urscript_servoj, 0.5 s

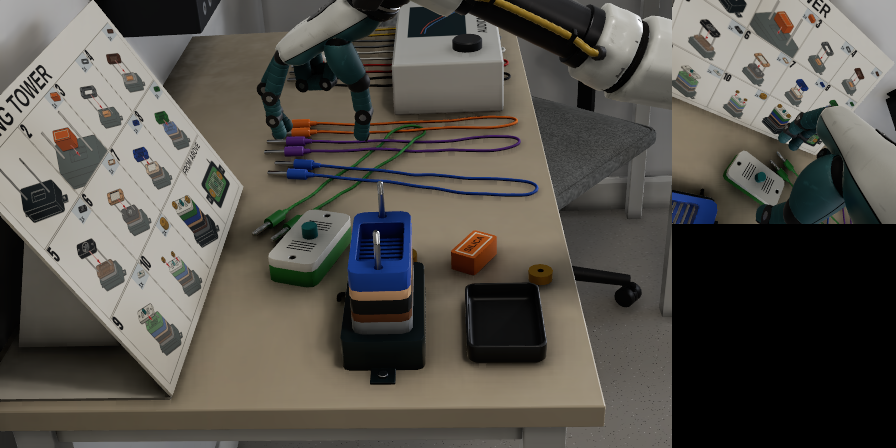R joints 42 16 77 3 -83 13, 620 -387 1038, 0 -1 -100, 94 -34 1, 69, tips 15 5 124, 23 89 126, 6 89 126, -10 40 66, -22 39 59. Torso joints 424. Base. Camera 599 523 1441, 1 -87 -50, -100 3 -8
servoj([0.7409, 0.2787, 1.3414, 0.0610, -1.4538, 0.2288])
rq_move(71)
set_thumb([0.015, 0.005, 0.124])
set_index([0.023, 0.089, 0.126])
set_middle([0.006, 0.089, 0.126])
set_ring([-0.010, 0.040, 0.066])
set_little([-0.022, 0.039, 0.059])
set_torso([0.424])
set_base([0.000, 0.000, 0.0000])

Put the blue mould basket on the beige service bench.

servoj([0.5561, 0.1366, 1.6529, 0.0391, -1.5672, 0.0824])
set_little([-0.021, 0.039, 0.059])
